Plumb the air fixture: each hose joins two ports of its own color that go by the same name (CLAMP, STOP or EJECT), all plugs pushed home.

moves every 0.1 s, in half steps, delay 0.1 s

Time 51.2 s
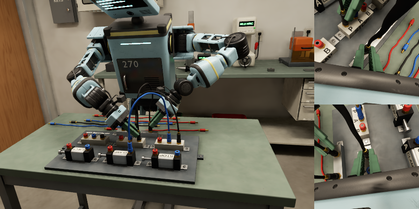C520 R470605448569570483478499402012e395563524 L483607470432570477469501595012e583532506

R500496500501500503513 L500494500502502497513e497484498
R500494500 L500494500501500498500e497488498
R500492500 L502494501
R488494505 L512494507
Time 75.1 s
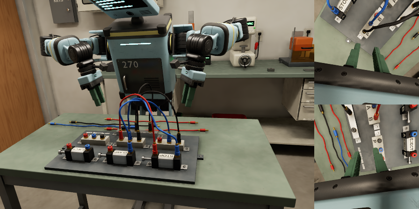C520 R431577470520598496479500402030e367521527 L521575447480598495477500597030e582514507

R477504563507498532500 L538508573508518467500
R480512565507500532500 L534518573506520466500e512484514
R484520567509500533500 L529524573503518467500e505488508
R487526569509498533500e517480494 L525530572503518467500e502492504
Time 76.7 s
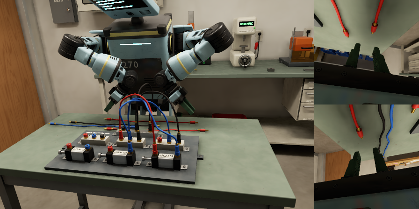C520 R423606525433573513481499402030e395522517 L534607502565573478531500595030e559520494

hold
R500500500500500500500 L500502500500500500500
hold
hold
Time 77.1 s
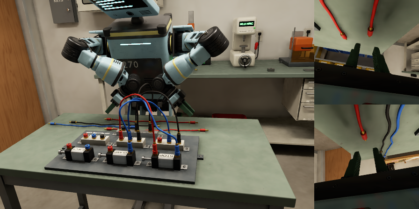C520 R423608527431571513481500402030e399526516 L534609503567571477533500594030e554524492

R498526499500504500494 L502524501500486500494
R497550498500508500500 L505548503500474500500
R498552499 L504550500502482501500
R500538500 L501536498500494500500
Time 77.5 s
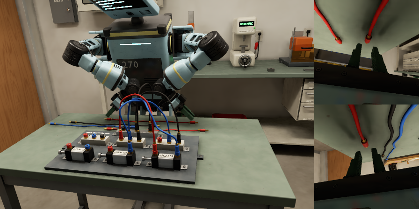C520 R423615527431571516477500403024e399530516 L535615503569571484522500598024e554528491

R499526502 L500524500
R499516502 L499516502
R501508498 L500508500
hold
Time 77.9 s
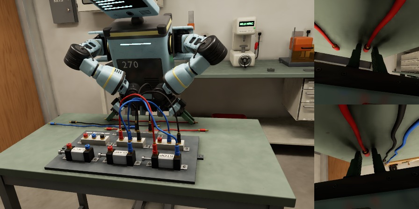C520 R423619527431571516477500403024e400534516 L535620503569571485521500598024e553532491

hold
R502502501501500498476 L500502500500500500476
hold
hold
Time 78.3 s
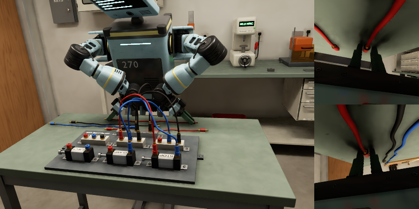C520 R423620527431571516477500403013e400534516 L535620504569570485521500598014e552532491

R500502500500500500500
R501496498 L499496497501500503500
R503474490499504495500 L494470499500496507500
R505448480498506487500 L488438500502490513500
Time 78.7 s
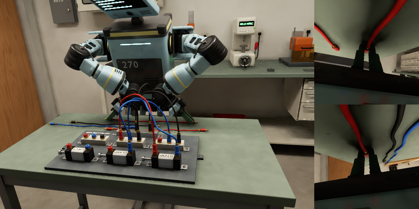C520 R423619526431571516477500403012e400534516 L534619504568571486521500598012e553532491

R504428470495510481500 L485418503503482518500e550432518
R501422466494514475500 L486410501504478525500
R502418462491514472500 L488406497504476528500
R502418457490514473500 L488408497503476530500
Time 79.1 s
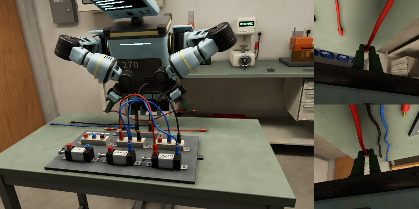C520 R424603520445582518469500405012e390523518 L531601503557582495507501600012e564520495

R505418452490514473500 L484410495502476529500
R506420446490516473500e451452529 L482412492499476530500e558460548
R507422441488516472500 L479414488497474528500
R511426437487514474500 L476418486497474528500
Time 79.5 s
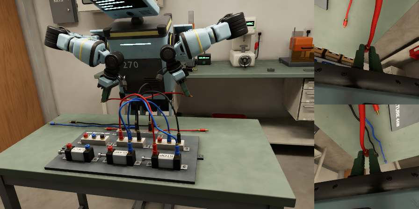C520 R425586509465592516459500409012e377512524 L528582502537593504489500599012e579510506

R514430432487514474500 L471422483495476527500
R518432427485514475500 L469428477493476528500
R519438421485516475500 L467436474493476528500
R522444415485514475500 L464444467491476527500e511486516
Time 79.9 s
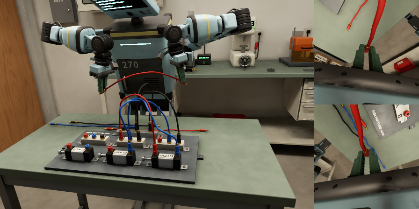C520 R428570494485599509449500414012e372507528 L521565498516599505471500596012e586506513

R524450412484514476500 L461452461489476526500e506486510
R526458409482514475500 L459460455488476528500e505492508
R527470407482516475500 L459474448488476528500e503500502
R527478402481516477500 L459484439485476526500
